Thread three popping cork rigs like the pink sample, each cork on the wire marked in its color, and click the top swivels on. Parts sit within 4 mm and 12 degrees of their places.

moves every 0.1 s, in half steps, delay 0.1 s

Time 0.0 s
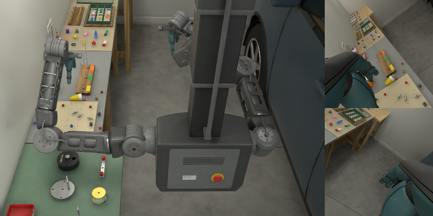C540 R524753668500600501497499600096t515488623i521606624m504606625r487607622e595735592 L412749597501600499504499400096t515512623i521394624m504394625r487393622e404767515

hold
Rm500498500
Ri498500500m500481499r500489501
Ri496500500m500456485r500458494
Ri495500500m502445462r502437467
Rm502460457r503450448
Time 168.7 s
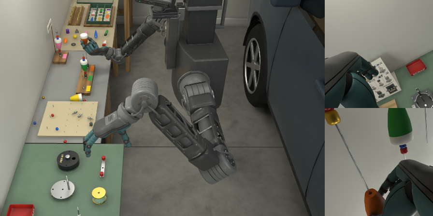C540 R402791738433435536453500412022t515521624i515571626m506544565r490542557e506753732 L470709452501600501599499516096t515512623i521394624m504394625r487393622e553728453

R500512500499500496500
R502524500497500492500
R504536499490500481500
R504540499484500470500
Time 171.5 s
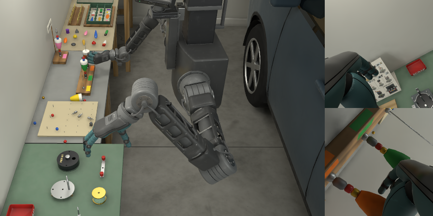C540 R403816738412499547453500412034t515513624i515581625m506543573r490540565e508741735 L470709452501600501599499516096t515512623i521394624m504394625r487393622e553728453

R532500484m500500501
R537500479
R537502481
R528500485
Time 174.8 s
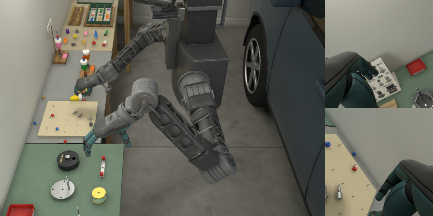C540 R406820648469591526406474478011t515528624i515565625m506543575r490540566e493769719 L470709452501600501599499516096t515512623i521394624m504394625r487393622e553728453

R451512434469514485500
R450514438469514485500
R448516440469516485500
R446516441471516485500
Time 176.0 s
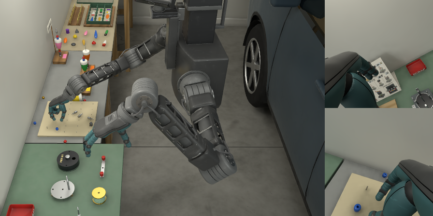C540 R382831614496597477401499514011t515528624i515565625m506543575r490540566e476784685 L470709452501600501599499516096t515512623i521394624m504394625r487393622e553728453

hold
hold
R501504492
R499510482
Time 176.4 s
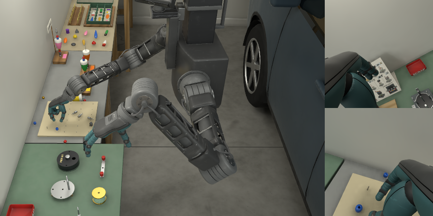C540 R382831614496597476401500514011t515528624i515565625m506543575r490540566e476785685 L470709452501600501599499516096t515512623i521394624m504394625r487393622e553728453

R496520470
R496528468e491504475
R498530478
R500526490
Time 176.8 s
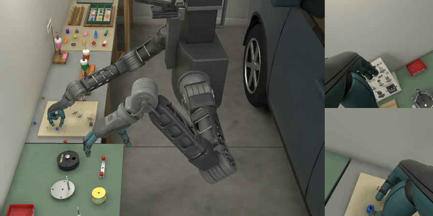C540 R382836608496597476401500514011t515528624i515565625m506543575r490540566e475786680 L470709451501600501599499516096t515512623i521394624m504394625r487393622e553728453

R502518498
R502510498
R500504500
hold
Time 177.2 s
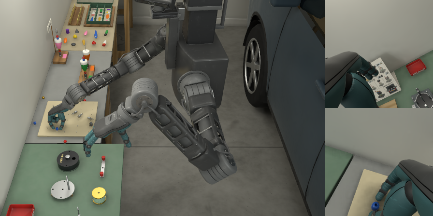C540 R382839607496597476401500514011t515528624i515565625m506543575r490540566e475786679 L470709452501600501599499516096t515512623i521394624m504394625r487393622e553728453

hold
Rt500504500i500496500
hold
R500502500t500504500i500496500
Rt499503500i500496500
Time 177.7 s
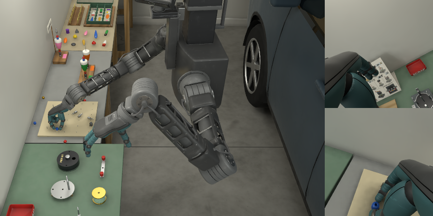C540 R382839607496597476401500514006t515531624i516562625m506543575r490540566e475786679 L470709452501600501599499516096t515512623i521394624m504394625r487393622e553728453

Rt499503500i500496500
Rt500504500i501496500
Rt500501500i500497500
Rt500504499i500497499m500500499r500500499
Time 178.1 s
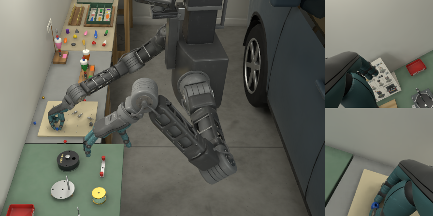C540 R382839607496597476401500514004t515532625i516559626m506543575r490540566e475786679 L470709452501600501599499516096t515512623i521394624m504394625r487393622e553728453

Rm500500497r500500498
Rt500506499i500496499r500500497
Rm500500497
Rm500500497r500501498
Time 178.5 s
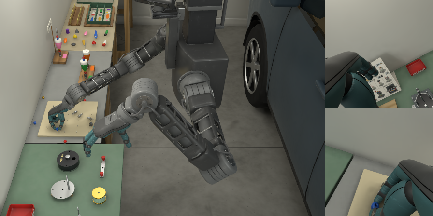C540 R382839607496597476401500514003t515532625i516558626m506544572r490540563e475786679 L470709452501600501599499516096t515512623i521394624m504394625r487393622e553728453

hold
hold
R503496504
R506488509
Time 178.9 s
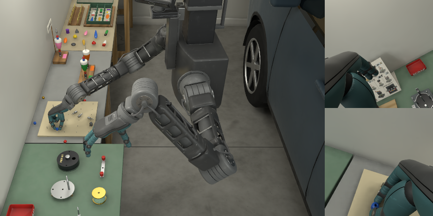C540 R382839607496597476401500514003t515533625i516558626m506544570r490541562e475786679 L470709452501600501599499516096t515512623i521394624m504394625r487393622e553728453

R514478520
R523470534
R537464558500506500500
R549462578500512498500
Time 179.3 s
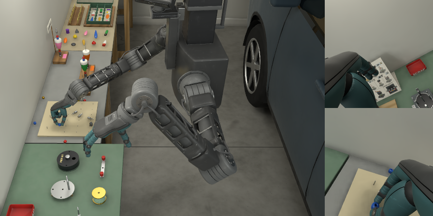C540 R385834613496597476401499515003t515533625i516558626m506544570r490541562e477786684 L470709451500600501599499516096t515512623i521394624m504394625r487393622e553728453

R557468589500516498500
R558474593500518500500e552478584
R556478593500520500500e554470584
R554478596500520500500
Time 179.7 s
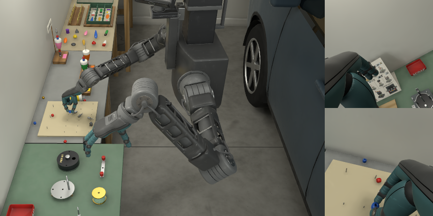C540 R397828631493597477404500526003t514533625i516558626m506544570r490541562e486783701 L470709452500600501599499516096t515512623i521394624m504394625r487393622e553728453

R550478596500518498500
R547476599500518498500
R541472600500520500500
R537470603502520500500
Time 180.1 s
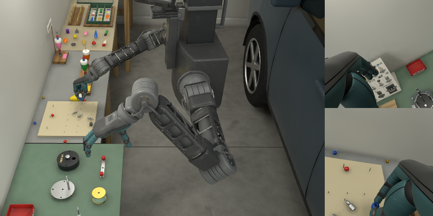C540 R407823652490597477408500539003t514533625i516558626m506544570r490541562e498774717 L470709452500600501599499516096t515512623i521394624m504394625r487393622e553728453

R532470604502518498500t502505499i501496499e537406566
R528468605500518498500e530386562
R522466606500520500500e522366555
R519464604500520500500
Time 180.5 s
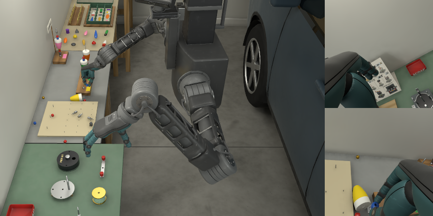C540 R413816674488597479414500552002t515534625i516558626m506544570r490541562e506755731 L470709452500600501599499516096t515512623i521394624m504394625r487393622e553728453

R515464601500518500500
R510462600500518500500
R509462602502520500500
R507460604502520500500
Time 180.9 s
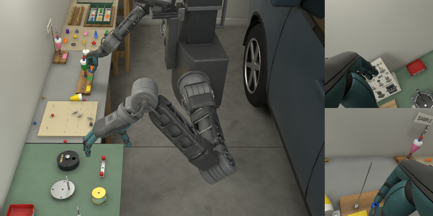C540 R416809695484597481422500563002t516534625i516558626m506544570r490541562e505718735 L470709452500600501599499516096t515512623i521394624m504394625r487393622e553728453

R506460607500520498500
R501460606500520498500
R495460605502520500500
R491462603502518500500
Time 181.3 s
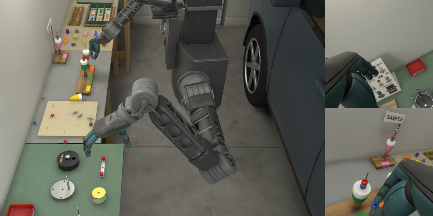C540 R416801717482597483432500573002t516534625i516558626m506544570r490541562e507698731 L470709452500600501599499516096t515512623i521394624m504394625r487393622e553728453

R481462603500518500500e497464482
R474462598500520500500e485472483
R468466577502516500500e479484488
R467474553502512500500e479498494
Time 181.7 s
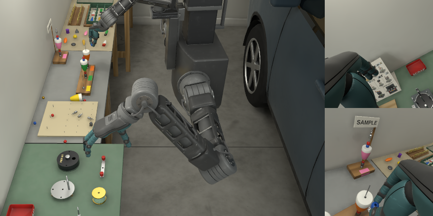C540 R412793738480597486443500582002t516534625i516558626m506544570r490541562e507690727 L470709452500600501599499516096t515512623i521394624m504394625r487393622e553728453

R470486526500508500500
R477494508500506500500
R488498500
R496500499
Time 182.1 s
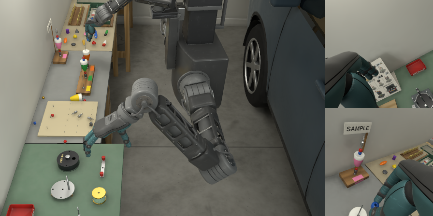C540 R406790742480597487447500585002t516534625i516558626m506544570r490541562e504691727 L470709452501600501599499516096t515512623i521394624m504394625r487393622e553728453

hold
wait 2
Re512516512
Re527538525
Re532550531
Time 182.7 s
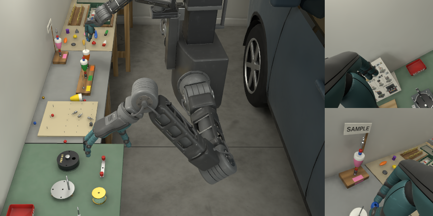C540 R406790742480597487447500585002t516534625i516558626m506544570r490541562e504692728 L470709452500600501599499516096t515512623i521394624m504394625r487393622e553728453

Re531550527
Re526546522
Re522546518
Re521544516
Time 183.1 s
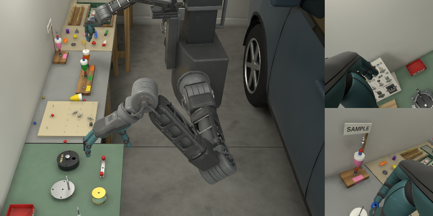C540 R406790742480597487447500585002t516534625i516558626m506544570r490541562e510702733 L470709452500600501599499516096t515512623i521394624m504394625r487393622e553728453

Re517540513
Re514534510
Re512532508
Re509530506
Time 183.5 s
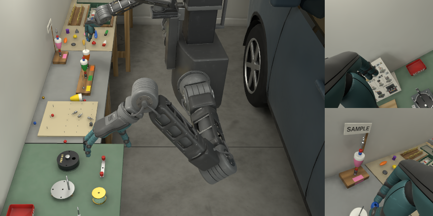C540 R406790742480597487447500585002t516534625i516558626m506544570r490541562e514710736 L470709452500600501599499516096t515512623i521394624m504394625r487393622e553728453

Re507524505
Re509522504
Re509524504
hold
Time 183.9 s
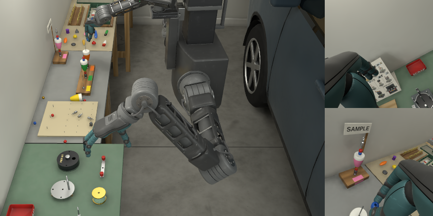C540 R406790742480597487447500585002t516534625i516558626m506544570r490541562e516716737 L470709452500600501599499516096t515512623i521394624m504394625r487393622e553728453

Re507518503
Re505524503
R498500498
Re505518503
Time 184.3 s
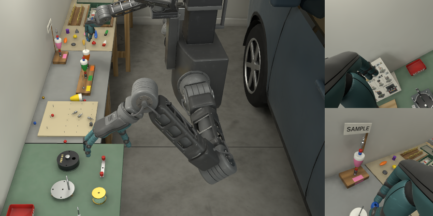C540 R406790742480597487447500585002t516534625i516558626m506544570r490541562e517720738 L470709452501600501599499516096t515512623i521394624m504394625r487393622e553728453

R500500500
Re505516503
hold
Re504516501 Le502500500
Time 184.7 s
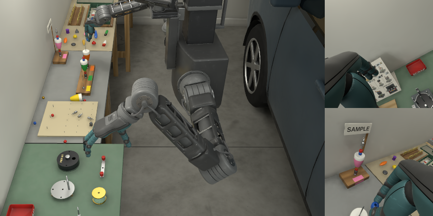C540 R406790742480597487447500585002t516534625i516558626m506544570r490541562e518723738 L470709452500600501599499516096t515512623i521394624m504394625r487393622e553728453

hold
hold
hold
hold
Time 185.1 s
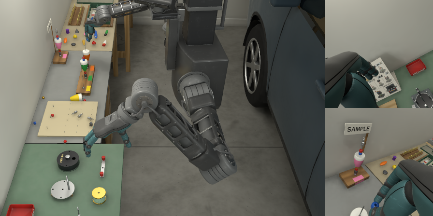C540 R406790742479597487447500585002t516534625i516558626m506544570r490541562e518725738 L470709451500600501599499516096t515512623i521394624m504394625r487393622e553727453

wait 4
R500498502
hold
hold
hold
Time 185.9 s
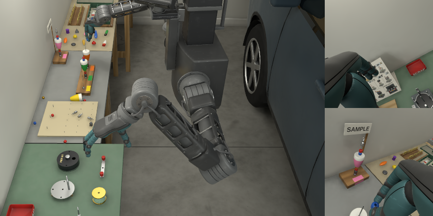C540 R406790742480597487447500585002t516534625i516558626m506544570r490541562e518725738 L470709452501600501599499516096t515512623i521394624m504394625r487393622e553727453

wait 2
R493502497
R485504495
R478512492
R478518492
R487518494
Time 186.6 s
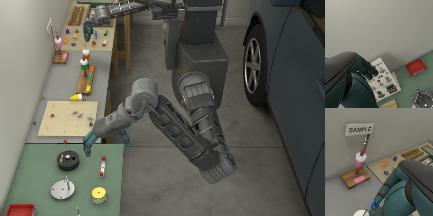C540 R403791742480597487447500585002t516534625i516558626m506544570r490541562e516726738 L470709452501600501599499516096t515512623i521394624m504394625r487393622e553727453

R493512497
R500512500
R500514500
R502518498
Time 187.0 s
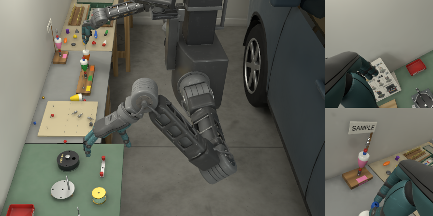C540 R401793741479597487447500585002t516534625i516558626m506544570r490541562e513727738 L470709452501600501599499516096t515512623i521394624m504394625r487393622e553727453

R502520498
hold
Rt499503499i500497499
hold
